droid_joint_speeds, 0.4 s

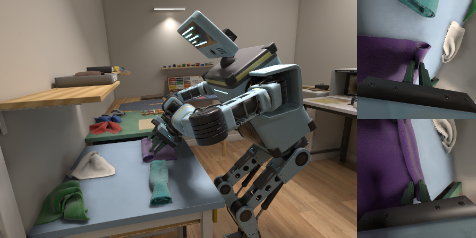R joints 100 39 -86 125 -155 75 -4, 531 -89 791, 69 22 -69, 71 0 71, 15. L joints 113 30 -99 122 29 -82 8, 530 64 792, 70 -10 -70, 71 0 71, 13. Torso joints 311. Base. Camera 566 949 1162, -17 -95 -25, -98 19 -5

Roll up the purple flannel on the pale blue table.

[0.18, -0.02, 0.18, -0.07, 0.72, 0.11, -0.16, 0.81, 0.14, 0.02, 0.23, -0.08, 0.71, 0.01, -0.24, 0.81, 0.000, 0.000, 0.000, 0.000]
